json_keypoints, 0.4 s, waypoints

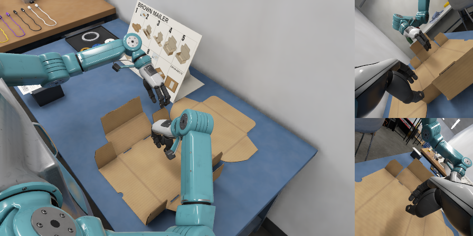R 419 -11 917, 0 5 -100, -4 100 5, 12, tips 15 33 124, 21 60 125, 4 61 126. L 532 157 920, 0 -26 -97, -4 96 -26, 35, tips 15 -22 124, 21 -72 126, 4 -72 125. Base. Camera 120 -423 1597, 45 51 -73, 76 -65 0
{"right": {"points": [419.9, -16.7, 1036.7, 420.0, -26.7, 916.1, 418.7, 5.6, 917.7], "thumb": [15.3, 33.1, 124.5], "index": [21.2, 60.3, 125.4], "middle": [4.3, 60.7, 125.5]}, "left": {"points": [531.0, 188.7, 1035.6, 530.5, 184.1, 912.6, 532.6, 130.7, 927.0], "thumb": [15.4, -21.6, 124.4], "index": [21.2, -72.1, 125.6], "middle": [4.0, -71.8, 125.2]}, "base": [0.0, 0.0, 0.000]}

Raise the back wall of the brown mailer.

{"right": {"points": [419.0, 1.3, 971.0, 419.5, -14.8, 851.0, 418.2, 17.8, 851.0], "thumb": [15.3, 32.7, 124.4], "index": [21.2, 60.6, 124.8], "middle": [4.3, 60.5, 125.5]}, "left": {"points": [529.6, 188.6, 1030.4, 530.5, 184.1, 907.3, 533.0, 130.5, 921.8], "thumb": [15.4, -21.5, 124.4], "index": [21.1, -72.0, 125.6], "middle": [4.0, -71.7, 125.2]}, "base": [-0.3, 0.4, 0.000]}
